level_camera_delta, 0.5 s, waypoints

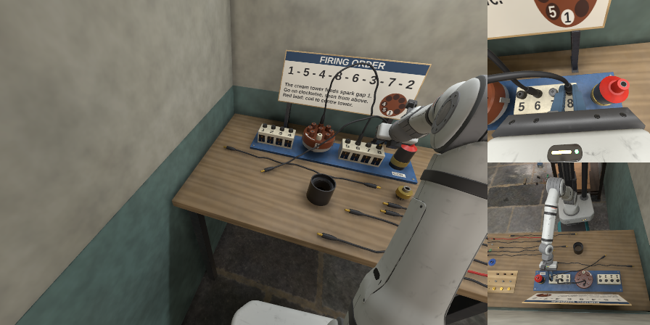R 521 485 639, 21 75 62, 95 0 -32, 13. Base. Camera 599, 0 68 73, 100 0 0

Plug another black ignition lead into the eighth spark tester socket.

R500523503499500501487 B500500500
